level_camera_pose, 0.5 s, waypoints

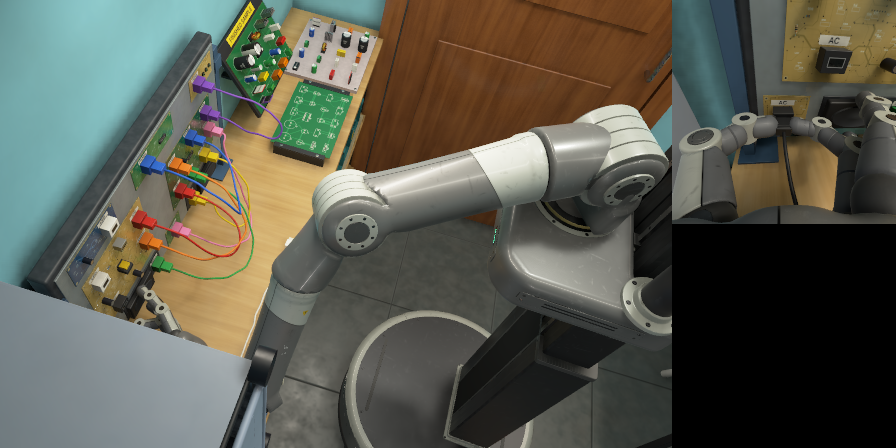R -284 1030 395, -92 17 37, 37 -2 93, 11, tips 0 -19 156, 30 96 176, 0 16 159, -30 95 176. Base. Camera 1946, 10 83 56, 99 -11 0
R429757349408517537537498593011t500500500i500500500m500500500r500500500 B500500500

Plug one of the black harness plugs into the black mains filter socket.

R427757350409514539539497592000t500520489m500467478r500501500 B499500501
